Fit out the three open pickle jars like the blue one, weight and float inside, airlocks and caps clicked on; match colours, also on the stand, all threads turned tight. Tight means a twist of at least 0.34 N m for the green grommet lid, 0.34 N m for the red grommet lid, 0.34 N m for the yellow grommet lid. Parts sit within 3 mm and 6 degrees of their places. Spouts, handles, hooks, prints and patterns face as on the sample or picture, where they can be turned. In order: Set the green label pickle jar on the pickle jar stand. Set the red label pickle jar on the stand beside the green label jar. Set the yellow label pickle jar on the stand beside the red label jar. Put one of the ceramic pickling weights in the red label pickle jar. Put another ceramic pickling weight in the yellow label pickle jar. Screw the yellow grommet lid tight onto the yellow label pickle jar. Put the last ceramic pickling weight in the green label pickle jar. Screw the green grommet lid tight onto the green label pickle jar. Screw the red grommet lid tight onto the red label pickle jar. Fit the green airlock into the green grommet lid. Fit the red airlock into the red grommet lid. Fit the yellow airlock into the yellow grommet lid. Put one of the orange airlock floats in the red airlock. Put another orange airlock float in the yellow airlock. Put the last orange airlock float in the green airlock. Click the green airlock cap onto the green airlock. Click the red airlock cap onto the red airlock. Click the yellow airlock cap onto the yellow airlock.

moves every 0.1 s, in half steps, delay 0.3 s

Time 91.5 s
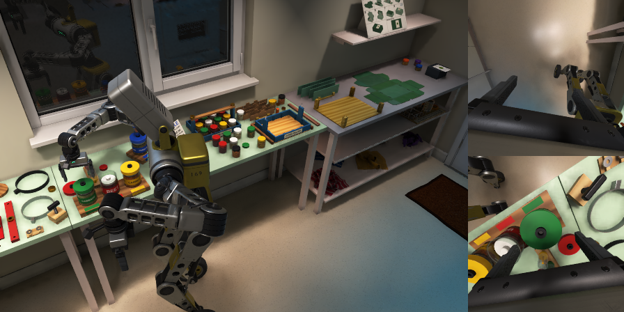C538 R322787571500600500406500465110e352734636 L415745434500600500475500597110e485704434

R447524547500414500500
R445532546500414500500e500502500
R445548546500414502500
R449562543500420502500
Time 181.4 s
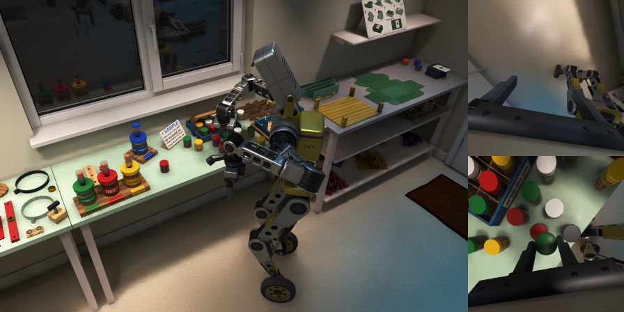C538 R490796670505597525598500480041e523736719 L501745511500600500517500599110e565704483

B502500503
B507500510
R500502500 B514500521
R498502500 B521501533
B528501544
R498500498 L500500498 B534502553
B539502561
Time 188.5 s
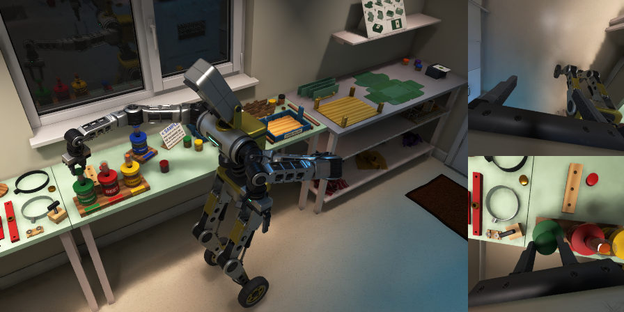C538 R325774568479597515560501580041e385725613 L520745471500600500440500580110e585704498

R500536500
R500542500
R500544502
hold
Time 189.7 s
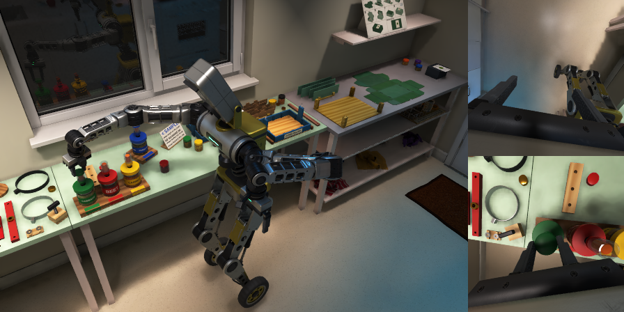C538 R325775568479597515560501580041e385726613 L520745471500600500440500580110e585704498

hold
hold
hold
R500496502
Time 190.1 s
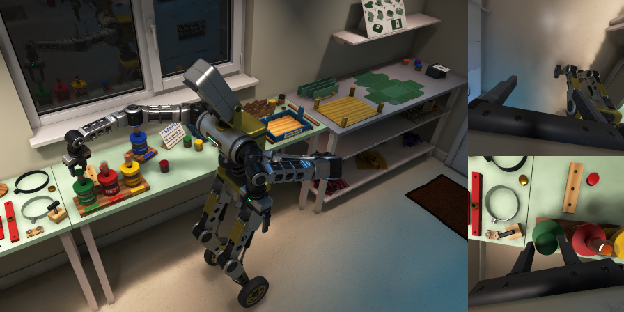C538 R325774568479597515560501580062e385726613 L520745471500600500440500580110e585704498

R500482502
R499468506500508498500
R500462514498524496500
R502474536494544495500
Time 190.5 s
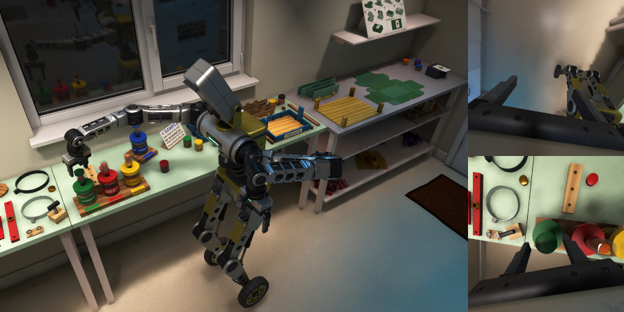C538 R325773568479597515560501580063e385725613 L520745471500600500440500580110e585704498

R501502566492562495500
R500528591491572493506
R500548597491572493500
R500556597490568497500
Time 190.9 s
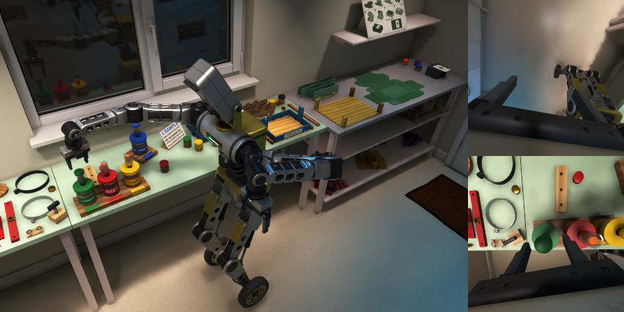C538 R326767573485598516577501564063e385722612 L520745471500600500440500580110e585704498

R500560593490564499500
R500562593490562499500
R498562590490560499500
R496564590492560501500
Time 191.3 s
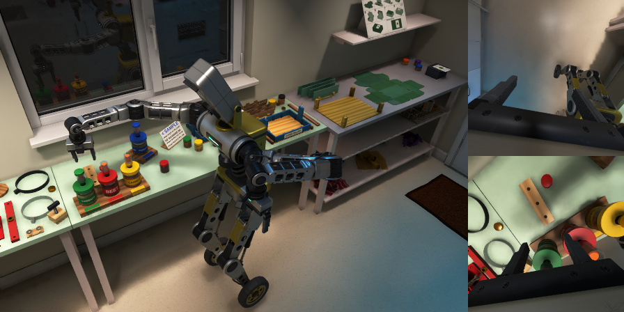C538 R325777594497599514599501517069e384727627 L520745471500600500440500580110e585704498

R496566588492558503500
R497570586492556503500
R495572584492554503500
R496576576494550503500
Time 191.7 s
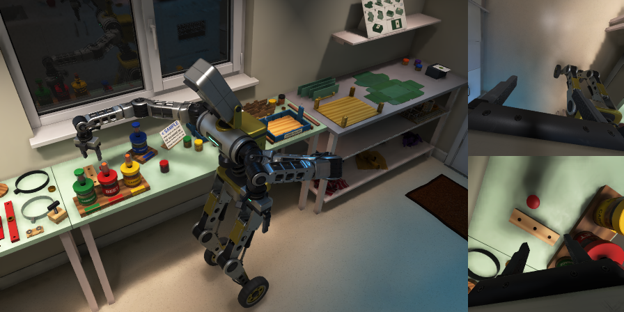C538 R325791613502600507596500472069e387733642 L520745471500600500440500580110e585704498

R497580564496542504500
R497572546498528504500
R498556522498514504500
R500536504
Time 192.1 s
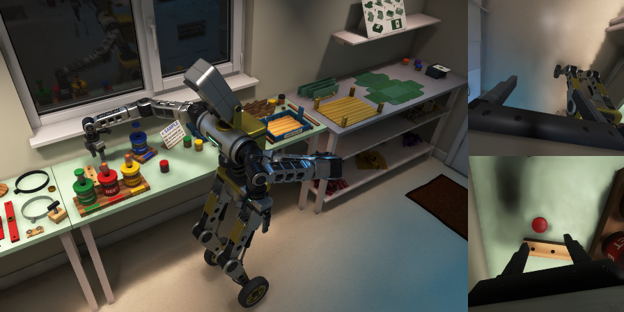C538 R324807630501600501578500437069e391739652 L520745471500600500440500580110e585704498

R500518500500500500500
hold
hold
R500500500
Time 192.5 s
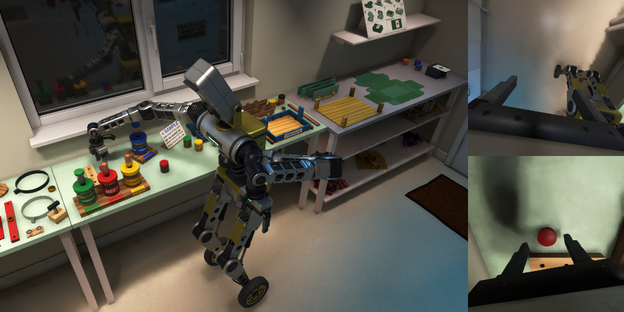C538 R324818635499600499571500430069e392743653 L520745471500600500440500580110e585704498

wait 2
R500506498
R500514496
R500524498
R502530498
R502526498
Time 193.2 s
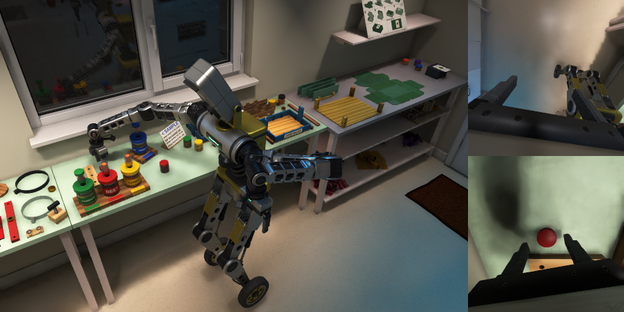C538 R324819635499600500571500430069e391744652 L520745471500600500440500580110e585704498

R500516500
R500508500
hold
hold
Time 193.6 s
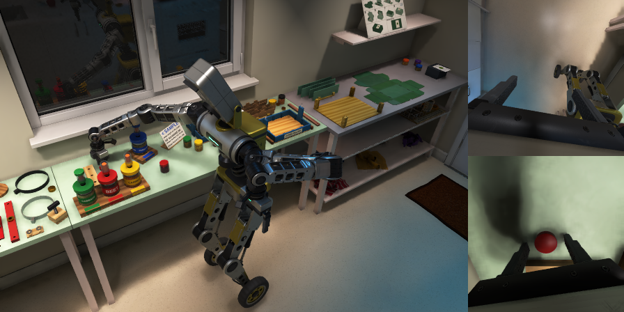C538 R324824634500600500571500430069e391747650 L520745471500600500440500580110e585704498

R500500500500500500460
R500500500500500500460
R500500500500500500460
R500500500500500500490
R500498500500500500490
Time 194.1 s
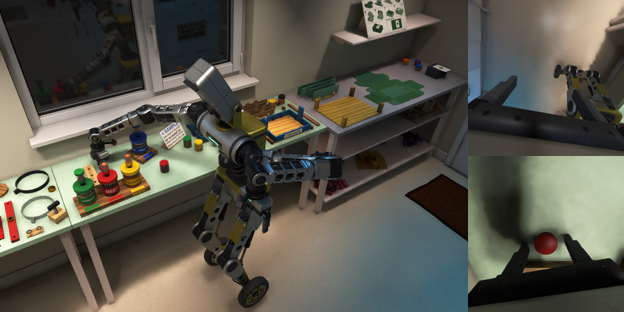C538 R324825634500600500571500430060e391747650 L520745471500600500440500580110e585704498

R500486500500500500490
R500472500
R500448498
R503428494
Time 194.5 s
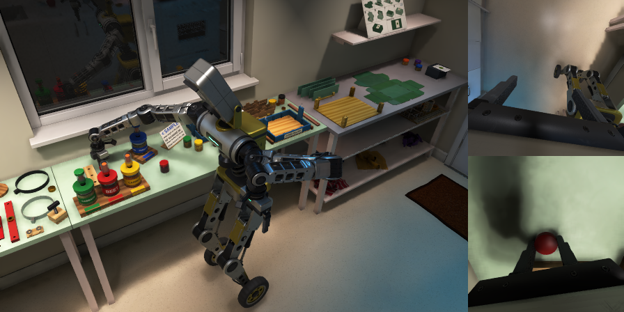C538 R324825634500600500571500430042e391747650 L520745471500600500440500580110e585704498

R507410487e505456529
R510402479
R515400469
R520406462
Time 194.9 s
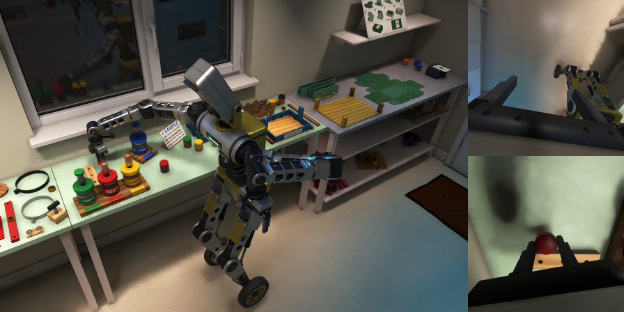C538 R324812633499600500571500430042e392742654 L520745471500600500440500580110e585704498

R525412450
R531420439
R534432429
R537440421
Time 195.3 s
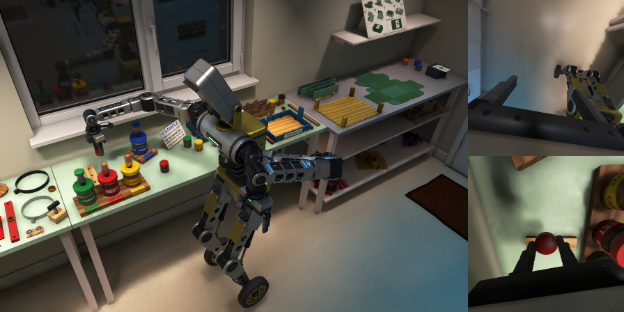C538 R328791626499600500571500430042e393734658 L520745471500600500440500580110e585704498

R541450416
R544458414
R544462410
R544464412
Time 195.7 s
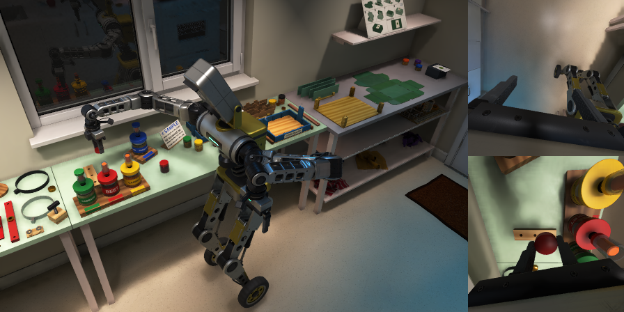C538 R336777611499600500571501430042e392730657 L520745471500600500440500580110e585704498

R541470418e486486460
R534482431e488486462
R521502456
R508520481
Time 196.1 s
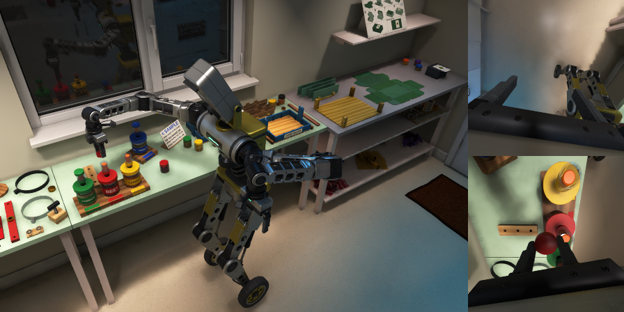C538 R345768592499600500571500430042e389728649 L520745471500600500440500580110e585704498

R502520496
R500512500
hold
hold
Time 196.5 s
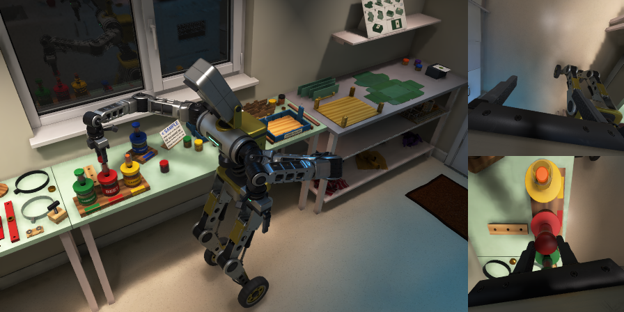C538 R349769584500600500571500430042e387727644 L520745471500600500440500580110e585704498

hold
R500508502
R498516502
R498520502
R500518502
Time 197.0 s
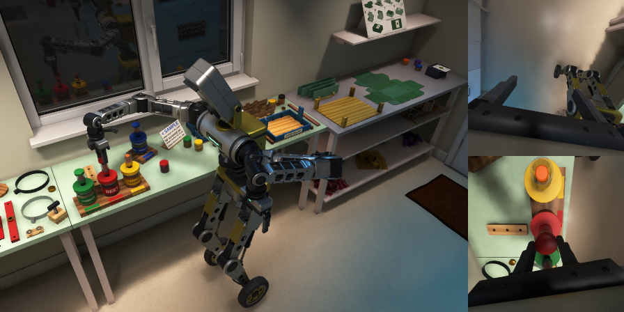C538 R349770584500600500571500430042e387728644 L520745471500600500440500580110e585704498

hold
R500508500
hold
hold
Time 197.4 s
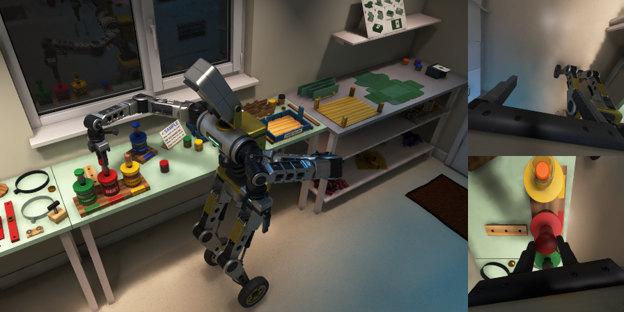C538 R349773584499600499571500430042e387729645 L520745471500600500440500580110e585704498

R500502500
R500498500
R502502500
R502508500
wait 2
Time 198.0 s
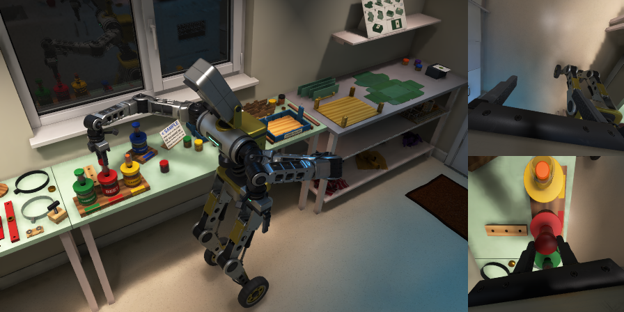C538 R349773584500600500571500430042e387729644 L520745471500600500440500580110e585704498

hold
R500508500
R500516500
R500522500
R500528502
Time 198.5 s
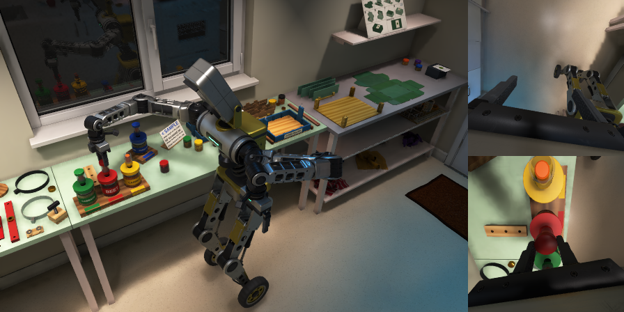C538 R349774584500600500571500430042e387729645 L520745471500600500440500580110e585704498

R500536502
R500544502
R500544502
hold
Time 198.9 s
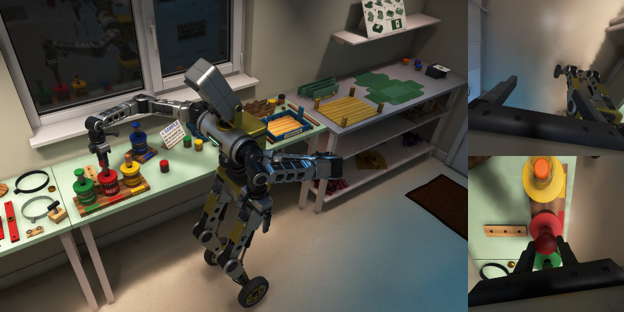C538 R349775584499600499571500430042e387730645 L520745471500600500440500580110e585704498

R500532502
R500520502
R500508502
R500498502
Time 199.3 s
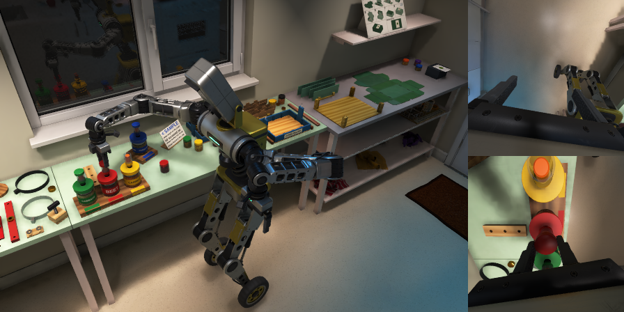C538 R349776584498600499571500430042e387730645 L521745471500600500440500580110e585704498

R500494500
hold
hold
R500494500502500500521
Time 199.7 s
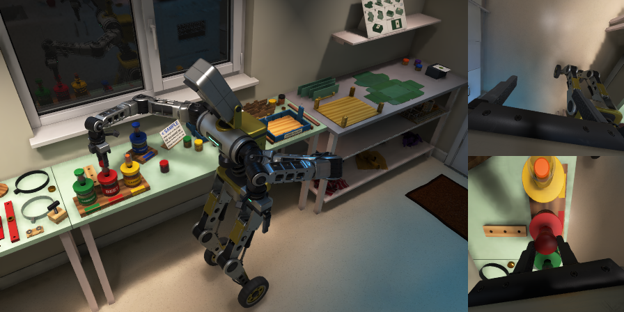C538 R349776584499600499571500430042e387730645 L520745471500600500440500580110e585704498

hold
hold
hold
R500500500
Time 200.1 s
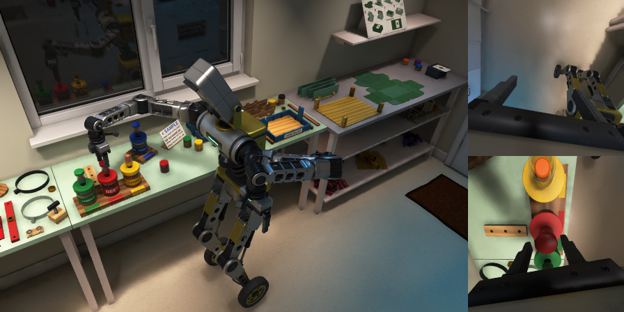C538 R349775584499600500572500430063e387730645 L520745471500600500440500580110e585704498

R502490500
R502478500
R500458500500494500500
R500446500500488500500
R500452500500488500500
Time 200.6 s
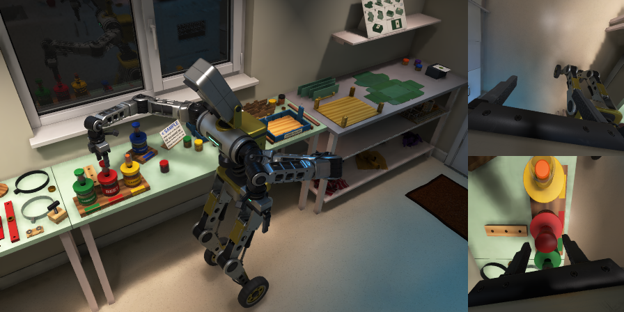C538 R349774584499600500571501430063e387729644 L520745471500600500440500580110e585704498

R500468500500492500500
R500484500500496500500
hold
hold
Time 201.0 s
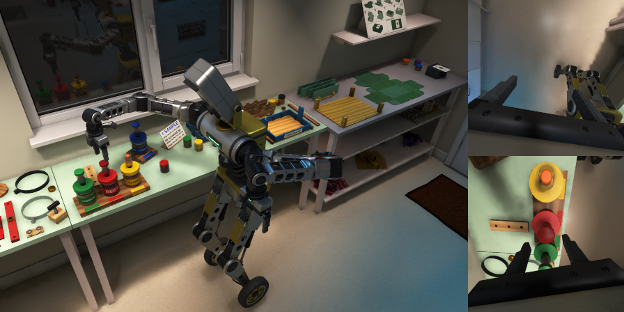C538 R349764584499600500576501435063e387726643 L520745471500600500440500580110e585704498

hold
B498500499
B494500498
B488500496
B481500493
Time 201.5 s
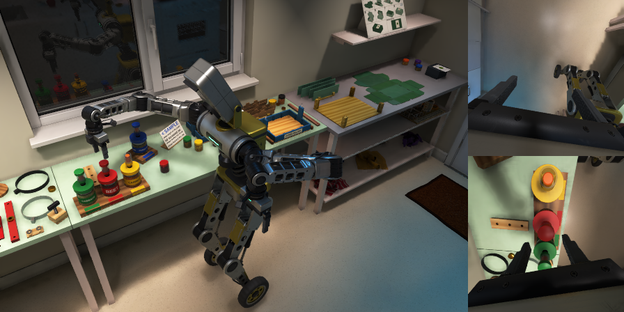C538 R349762584499600500577501436063e387725643 L520745471500600500440500580110e585704498

B474500491
B468500489
B463501487
B457501485
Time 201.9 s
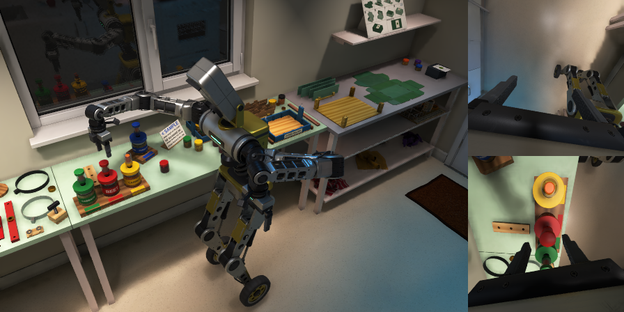C538 R353762589499600500576501435063e391725647 L522745474500600500441500581110e588704500

B452501483
B447501482
B443501480
R500500502 L500500500 B439501478
